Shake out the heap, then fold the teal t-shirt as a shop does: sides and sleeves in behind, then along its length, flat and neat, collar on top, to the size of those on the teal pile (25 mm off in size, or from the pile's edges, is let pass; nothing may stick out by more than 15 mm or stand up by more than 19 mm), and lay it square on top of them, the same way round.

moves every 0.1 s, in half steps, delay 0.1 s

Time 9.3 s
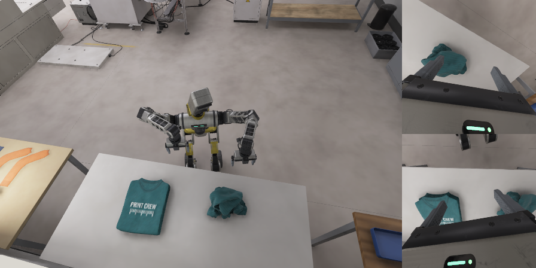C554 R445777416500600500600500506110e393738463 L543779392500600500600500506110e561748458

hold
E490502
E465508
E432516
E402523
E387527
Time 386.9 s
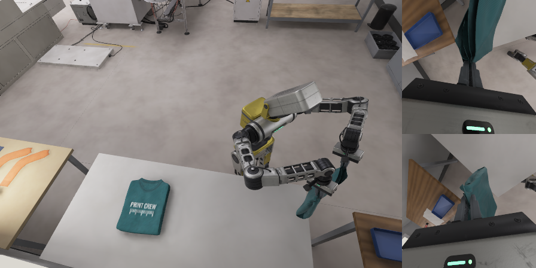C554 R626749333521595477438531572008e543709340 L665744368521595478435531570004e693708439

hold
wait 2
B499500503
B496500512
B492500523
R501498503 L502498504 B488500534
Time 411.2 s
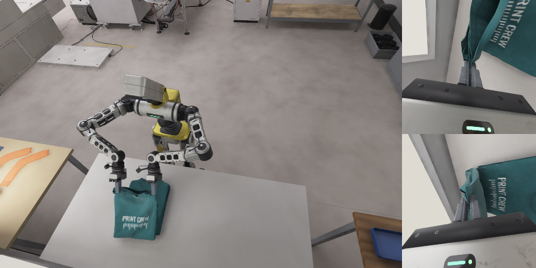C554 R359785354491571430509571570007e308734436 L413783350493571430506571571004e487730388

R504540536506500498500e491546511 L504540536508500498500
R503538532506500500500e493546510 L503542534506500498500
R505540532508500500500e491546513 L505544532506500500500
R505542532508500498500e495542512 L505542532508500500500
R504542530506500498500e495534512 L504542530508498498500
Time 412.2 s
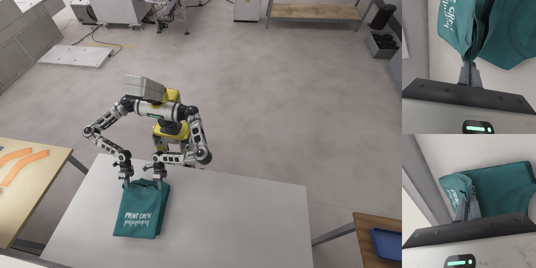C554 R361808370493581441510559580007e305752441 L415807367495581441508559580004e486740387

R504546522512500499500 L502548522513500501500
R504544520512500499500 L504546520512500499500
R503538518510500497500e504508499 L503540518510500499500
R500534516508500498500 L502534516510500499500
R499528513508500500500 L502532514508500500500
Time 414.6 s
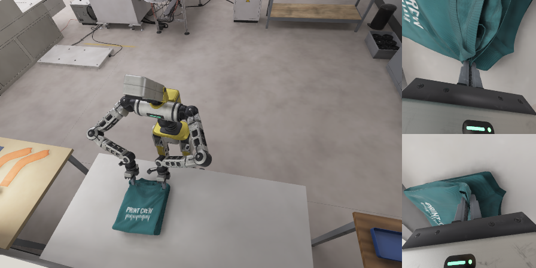C554 R363826384494590457514543589008e305762444 L416826376495590457511543589004e485750388

R503506512 L500506508
R501506510 L500506508504500499500
R501506510504502499500 L501506510
R501506510 L501506510
L502504506502500499500
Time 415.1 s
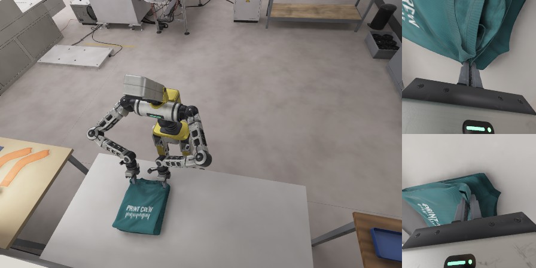C554 R363828387494591460515541590008e305762445 L416827378495591459511541590004e485751388

L501502502
R501502502
hold
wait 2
R500504500 L501504502
R500508500 L501508504501502502500
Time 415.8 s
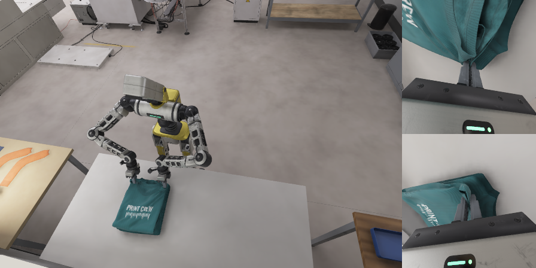C554 R363828387494591460515541590008e305763445 L417828379496591460511541591004e485751388

R500510500 L501512504
R500510500 L501512504502500499510
R499508498 L502510506506500498508
L501508510512500499513
L500502508514498498500
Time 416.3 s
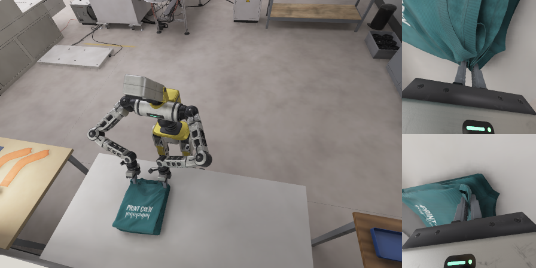C554 R363830387494591460515541590009e306764445 L417830380495592462512538592012e485752388

L500500508514498498514e501488498
L500502508514500498500
L500502508514500498510
L501502510516500498500
L502500508516500498509
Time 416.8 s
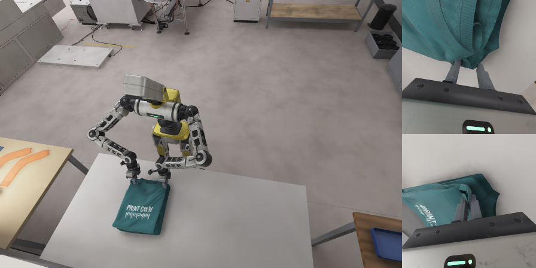C554 R363830387494591460515541590008e306764445 L417831382497597475512526596038e485751388

L500498508514498498500
L501498510515498500509
L501498510516500500500
L501500510514500498500
L500500506508500498500
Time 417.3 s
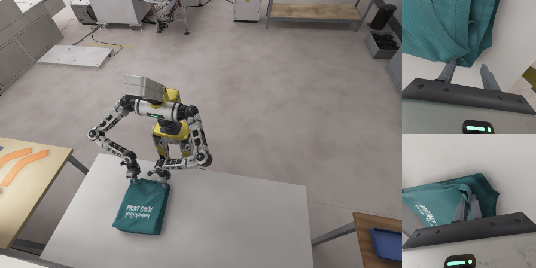C554 R363830387494591460515541590009e306763445 L417830385498599489511511599056e486750388

L501500502504500499500
hold
hold
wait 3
R499504504506498498507
R500504506512498499514
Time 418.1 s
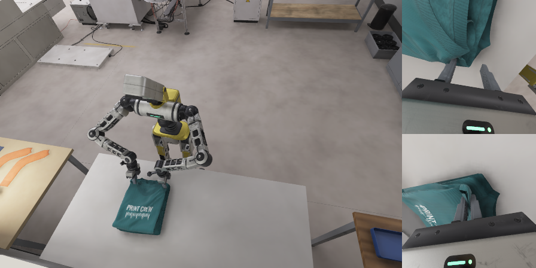C554 R363830387494591460515540590009e306763445 L418830386499600491511509599056e486750388

R500504508516498498500
R502500506514498498507
R500500506514500498500
R500500508514500498509
R500500508513498496500
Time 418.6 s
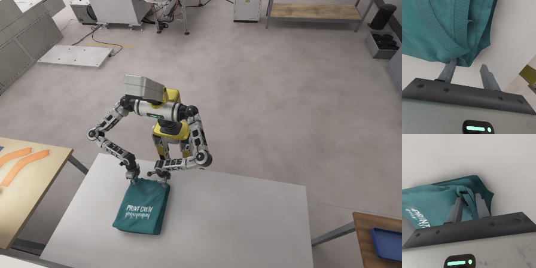C554 R363830389496596471514529595030e306762443 L418830386499600491511509599056e486750388

R503500510514498498509
R501498510516498498500
R501498510516498498509
R501500510514498498500
R502498508514498498500 L500498500
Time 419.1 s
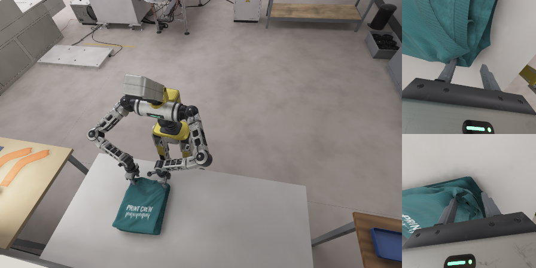C554 R363830392498599485513515598056e307761442 L418830386499600491511509599056e486750388

R500488506 L502490499
R499478502 L504480499
R498476501 L506476498
R496474501 L508476498
R492474500e492480500 L507476494
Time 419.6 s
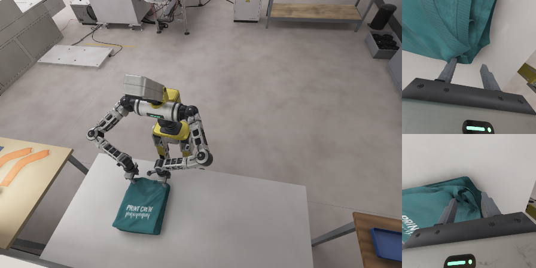C554 R363826393499600491512509599056e307760441 L418827385499600491511509599056e487748388

R485474500 L506474490
R481476499 L505474488
R481476499 L504474486
R483474499 L504474486
R484476500 L503478489
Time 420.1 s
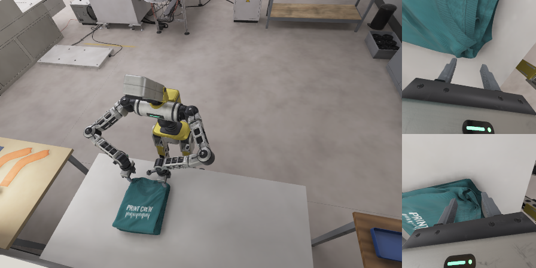C554 R360820393499600491512509599056e304755443 L420820383499600491511509599056e490745388

R490486501 L502486493
hold
L500500500
hold
R499502496502500499460
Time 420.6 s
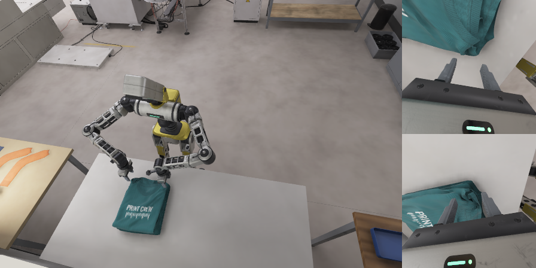C554 R357816393499600491512509599056e303754444 L420817381499600491511509599056e491743388

R501508481502498499460
R502514464502496499462
R503516458502496499500
R502516462502496499500
R501518468502494499500
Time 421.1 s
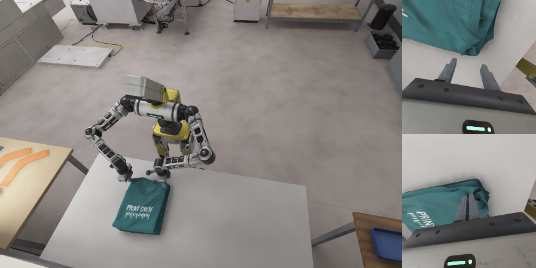C554 R358820385500600493509507599003e307755439 L420817381499600491511509599056e491743388

R501518473502494499500
R501518481502496501500
R501520487502496501500
R500520494
R499520498
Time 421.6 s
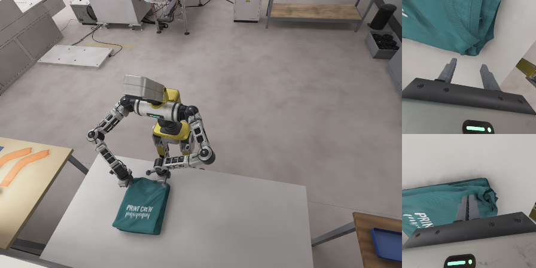C554 R358824380500600496505504600003e311757436 L420817381499600491511509599056e490743388

R501520502
R501522502
R501522502
R501520502
R501514502
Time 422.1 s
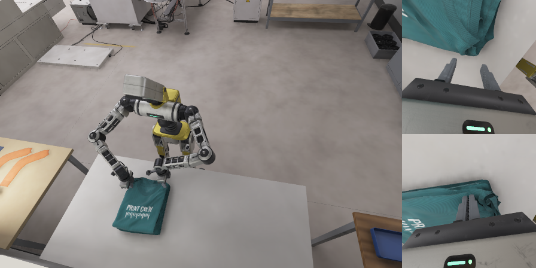C554 R358830380500600495505505600003e312760436 L420817381499600491511509599056e491743388

hold
hold
R500506508500500500510
R499506513500500500520
R499508513
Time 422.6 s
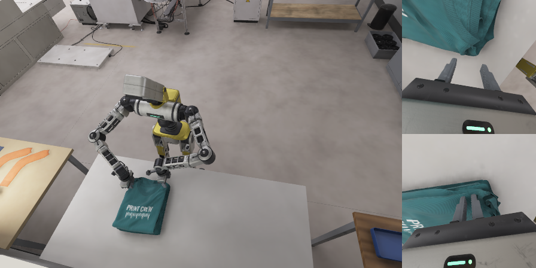C554 R358830381500600495505505600022e312760437 L420817381499600491511509599056e491743388

R499508513502500499510
R500508515
R500506515502500499510
R500506516
R500508515502500501510
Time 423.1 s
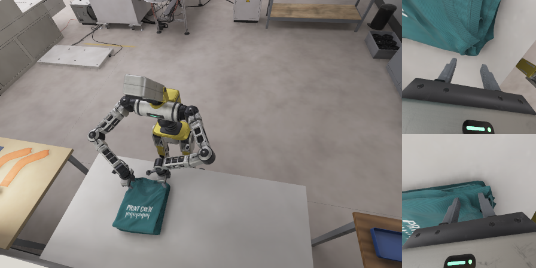C554 R358830384500600494505506600043e310760439 L420817381499600491511509599056e491743388

R500508515
R500506515502500499510
R500508516
R500508515502500499510
R500508516
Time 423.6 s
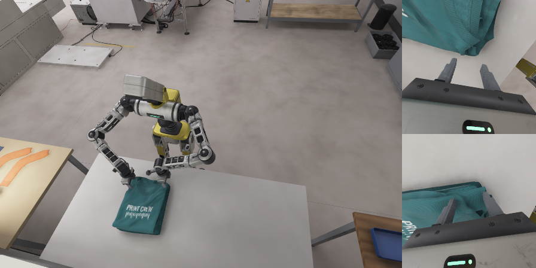C554 R359831387500600494505506600071e309760440 L420817381499600491511509599056e491743388

R500506515
R499506513
hold
hold
hold
R499502504516500500500 L493506491506506498482
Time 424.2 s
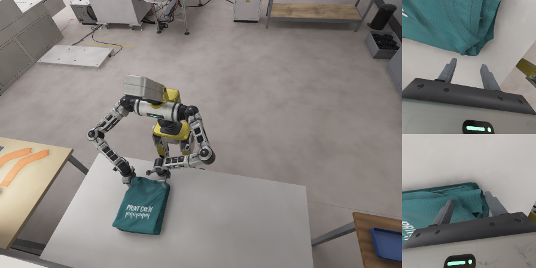C554 R359831389500600494505506600072e308761441 L420817381499600491511509599056e491743388

R499498502529500500500 L489514484512512497500
R498496501533500499500 L486516481516516498500
R499494502531500498490 L486516481516516498500
R498500499520500498500 L484516482515516496500
R498504494510500499487 L487516483513514496500
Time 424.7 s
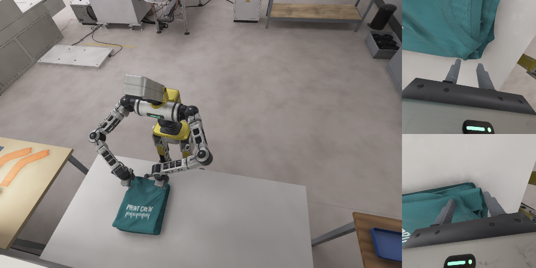C554 R358829388501599513505487599062e313760436 L418820378500600502522498598038e486745387

R499506490 L493518490508510498500
R499506490504500501490 L497520497
R499506488 L498524501
R499506490500500500490 L498524501
R499508490494500500500 L498524501
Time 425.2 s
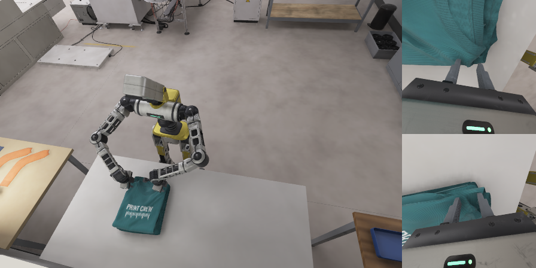C554 R358829386501598518505482598038e316760433 L416825376503600508529491595038e481748387

R498508494488500501497e491494505 L498522499500500500493e494504500
R498508494484500502490 L499514496
R498508494486500502500 L498504492500498500490
R499506496492500500503 L498502492500498500490
R498504494496500499494 L498502492500500500492
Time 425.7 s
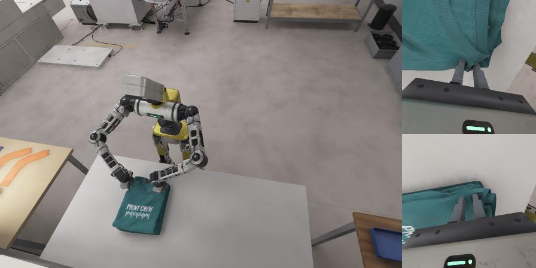C554 R358830383500600506505494600019e313759435 L415829375503600508528491596021e479750386

R500504492500500500490 L498502492
R500506492500500500491 L498502492500500500495
R498504494500500500497 L498502492
R498504494500500500495 L498502492
R500504492 L497502490
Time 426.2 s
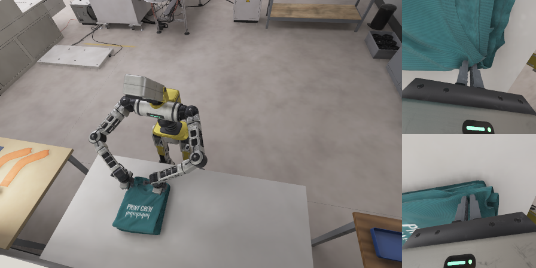C554 R358830382500600505505495600006e314759434 L415829373503600508528491596007e479750386

R498504492 L497502490
R498504494
hold
hold
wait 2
R499490498 L499488498
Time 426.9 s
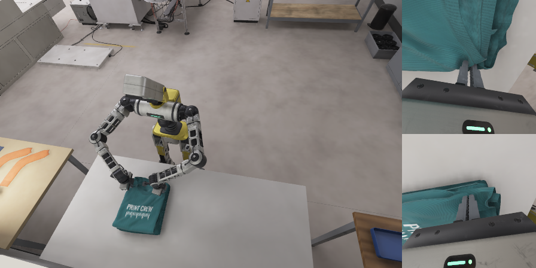C554 R358830381500600505505495600003e315759433 L414829372503600508528491596007e478750386

R499476498 L498474499
R498470501 L498470501500500500495
R499470502 L501474502
R499474502496500499500 L501478502494500502500
R499480504490500501500 L499482504487500504500
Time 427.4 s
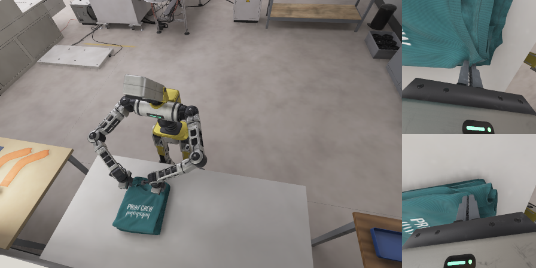C554 R358824381500600505505495600003e314757434 L414824372503600508528491596004e479747386

R501484510486500502500 L500484508483500505500
R502486514486500502500 L502486514483500507500
R501490518485500500500 L501490518485500504500
R502492520487500499500 L501492518487500504500
R502496514 L499494513490500503500
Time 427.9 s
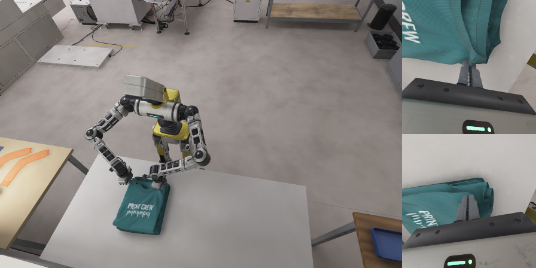C554 R358820384500600493505507600003e308755438 L414820375499600494528506596004e484744387

R502500506498500501500 L501498504
hold
hold
hold
hold
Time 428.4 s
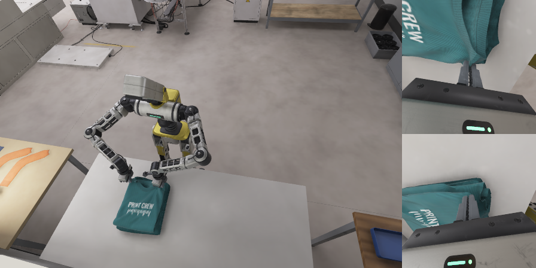C554 R358820386500600490505510599003e306755440 L414819376497599490528511595004e485743387

hold
R500500508494500502500 L500502508496500501500
R500502516490500501500 L502502514490498503500
R500504521488500501500 L502504516488498503500
R499504519488500501500 L502506516488498503500
R500506516490500501500 L501508512488496503500
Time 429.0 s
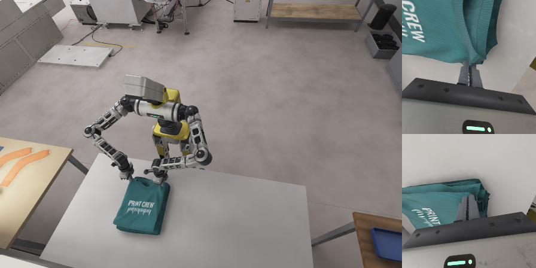C554 R358820389499598483505517598003e304755443 L415820379496599483527517595004e486744387

R502508514490500501500 L501506510488496503500
R501510512487500499500 L500508508488498503500
R500510508487500499500 L502510506490498503500e500502500
R500510506 L502512506495498504500e498502501
R502512506 L500514506
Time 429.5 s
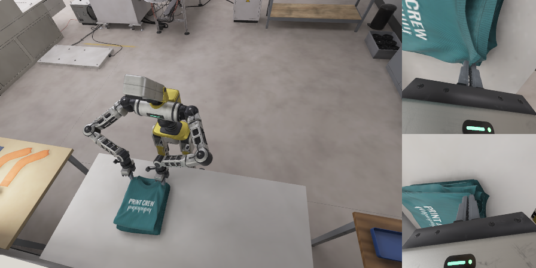C554 R359822392499596472505528596003e301757448 L415822381494596474523527593004e486745387

R502516506 L502518506500500500500
R501520504 L501518504
R501522504 L499520502
R501522502 L498520501
R501514502 L500514500
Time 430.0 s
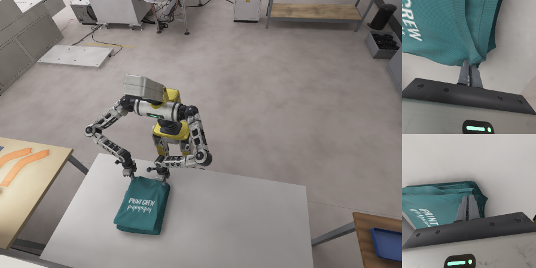C554 R359828393499596472505528596003e301760448 L415827382493596474523527593004e485748387

hold
hold
R498500501
hold
hold
hold
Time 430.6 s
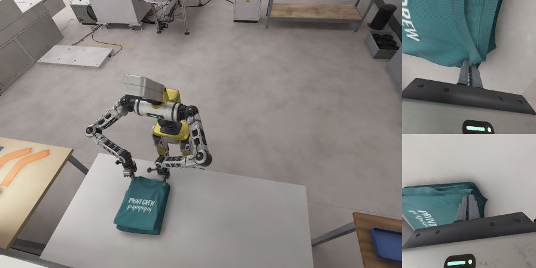C554 R359828393499596472505528596003e301760449 L415828382493596474523527593004e485748387

R501502502 L502504499
R501506504 L502508499
R502508506 L500510500
R500508506501500502511 L500510500500500500510
R500506508506500500500 L502508506506500498500
R503502510512500499510e502492491 L503506510512498497512
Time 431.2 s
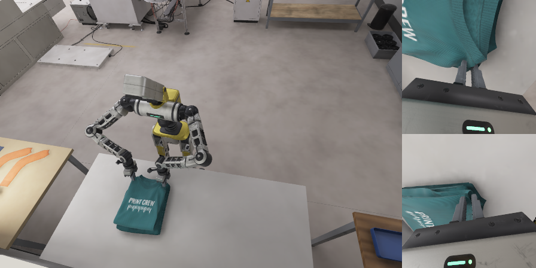C554 R359830395498596473505527596014e302761449 L415830382493596474523527593014e485749388

R501502512514500498500 L501502510513500496500
R501502512515500500510 L501502510513500496510
R501502512515500500500 L501502512513500496500
R501502510514500498510 L503502512513500496510
R501502510514500498500 L503502512514500498500
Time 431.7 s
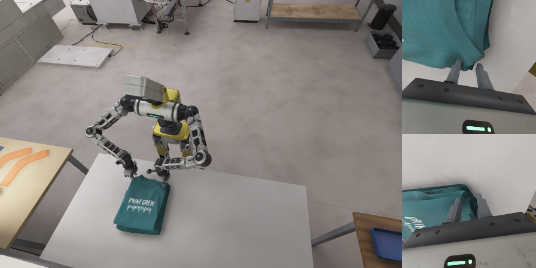C554 R359830398499599487505513599044e303760447 L416830386497599487524513596044e484749387

R501502510512500499500 L503502510512500499500
R500502508508500500500 L502502508508500498500
hold
hold
hold
R500486500 L502486499502500499500
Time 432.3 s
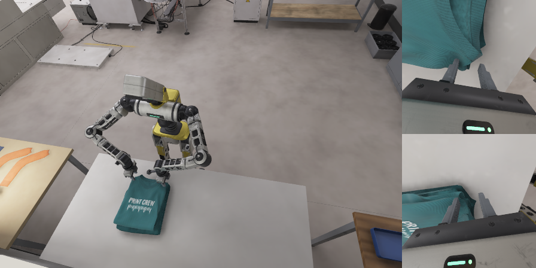C554 R359830399500600493505507600044e303759446 L416830387498600493524508597045e484749387

R499470498 L501470498
R499460496 L499462496
R499462496 L499460496
R499462496 L499462496
R499464498 L499464496
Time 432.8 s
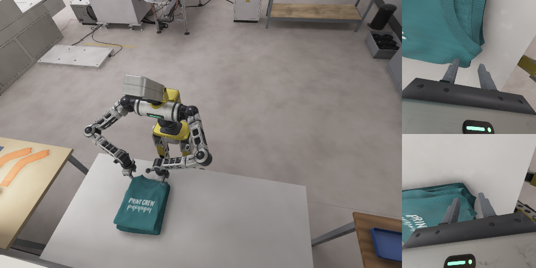C554 R359823399500600493505507600044e302756446 L416823386498600494524507597044e486746387

R499478498 L499478498
L500492500
hold
R500500500
B501500500
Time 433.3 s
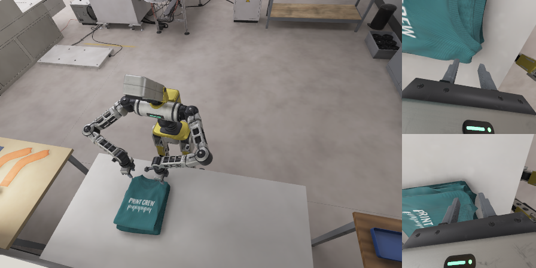C554 R359818398500600493505507600044e302754445 L416818386498600494524507597044e486743387

B509500500
B523500500
B534500500
B533500500
B521500500
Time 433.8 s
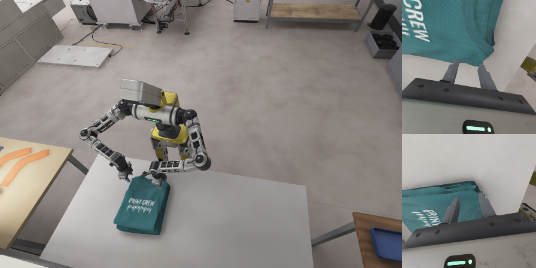C554 R356818388500600493505507600044e300754437 L413818376498600494524507597044e484743379

hold
hold
hold
hold
hold
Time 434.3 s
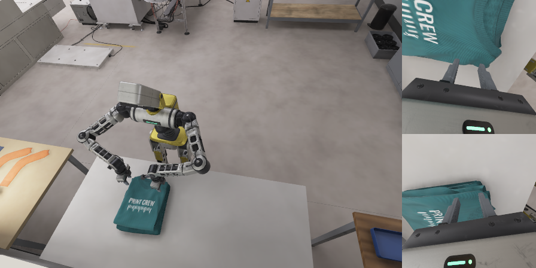C554 R355818386500600493505507600044e298754432 L413818373498600494524507597044e483743374

hold
R499500490499494502500 L497500490499492502500
R498500480497486505500 L495500481497484505500
R497500476495484505500 L494500479498482507500
R497498476495484505500 L494500479498482507500
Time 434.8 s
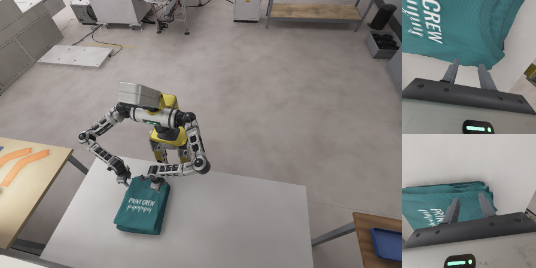C554 R355818383498600492498508600044e299754431 L412818370497600492516508598044e483744374

R497498476497484505500 L492498477495482505500
R497500474498484507500 L492498477495482505500
R497500474496484507500 L494500479496482507500
R497500476495484505500 L496500478498482507500
R498500478495484505500 L494500479497482505500
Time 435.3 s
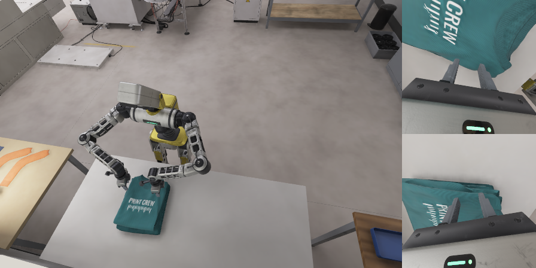C554 R355818376494599487483511598044e302753428 L410818365492599488499512599044e484745374

R497500476495484505500 L492500479495484505500
R499498473495484505500 L492500477496484507500
R499498475497486505500 L493500477498482507500
R497500476497486505500 L494498479498482507500
R497500476495484505500 L494498479495482505500
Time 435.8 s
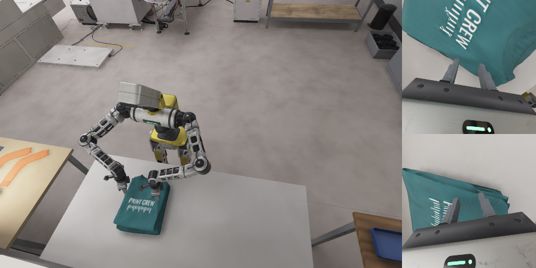C554 R354818369491598483468513594044e304753425 L408818359489598484482514597044e484746375

R497500476495484505500 L493500477495482505500
R499500475496484507500 L494500479496482507500
R499500475496484507500 L494500479498482507500
R499498475495484505500 L496500478497482505500
R497498474497484505500 L493500477495482505500
